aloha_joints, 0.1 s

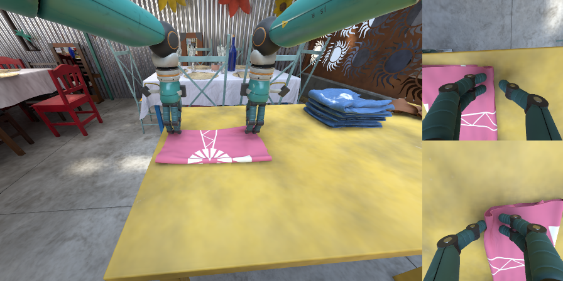R joints 89 29 -92 48 -79 70 37, 597 -126 832, 2 2 -100, -100 3 -1, 20, tips 0 -19 145, 12 18 146, -12 18 146. L joints 88 22 -89 38 98 -73 -150, 605 114 827, 0 1 -100, 100 -3 0, 21, tips 0 19 145, 12 -18 146, -12 -18 146. Torso joints 485. Base. Head 0 35. Camera 196 0 1058, 82 0 -57, 0 -100 0
[1.533, 0.389, -1.553, 0.657, 1.715, -1.279, -2.612, 0.16, 0.000, 0.019, 0.145, 0.012, -0.018, 0.146, -0.012, -0.018, 0.146, 1.549, 0.498, -1.604, 0.831, -1.387, 1.225, 0.647, 0.16, 0.000, -0.019, 0.145, 0.012, 0.018, 0.146, -0.012, 0.018, 0.146, 0.485, 0.000, 0.000, 0.000, 0.000, 0.612]

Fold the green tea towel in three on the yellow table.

[1.544, 0.369, -1.600, 0.617, 1.739, -1.220, -2.626, 0.16, 0.000, 0.019, 0.145, 0.012, -0.019, 0.146, -0.012, -0.019, 0.147, 1.549, 0.470, -1.609, 0.779, -1.408, 1.196, 0.632, 0.16, 0.000, -0.019, 0.145, 0.012, 0.019, 0.147, -0.012, 0.018, 0.146, 0.485, 0.000, 0.000, 0.000, 0.000, 0.610]
